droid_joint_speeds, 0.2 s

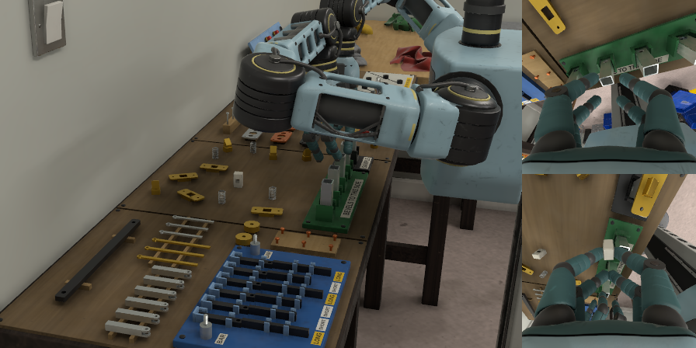R joints 129 52 -107 136 -61 78 64, 304 -120 121, -2 10 -99, -97 -26 -1, 9, tips 18 -13 130, 19 12 131, -19 5 128, -19 -7 128. L joints 98 19 -83 114 -66 98 -11, 284 9 110, -22 7 -97, -31 -95 0, 26, tips 19 21 131, 19 -21 131, -19 -19 131, -19 19 131. Torso joints 586. Base. Camera 90 1297 573, 23 -90 -37, -97 -26 2

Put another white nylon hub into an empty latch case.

[0.19, -0.10, -0.02, 0.20, 0.07, -0.17, 0.81, 1.00, 0.000, 0.000, 0.000, 0.000, 0.000, 0.000, 0.000, 0.000, 0.000, 0.000, 0.000, 0.000, 0.18, -0.29, -0.23, -0.69, -0.14, 0.21, -1.79, 0.76, 0.000, 0.000, 0.000, 0.000, 0.000, 0.000, 0.000, 0.000, 0.000, 0.000, 0.000, 0.000, 0.000, 0.000, 0.000, 0.00]
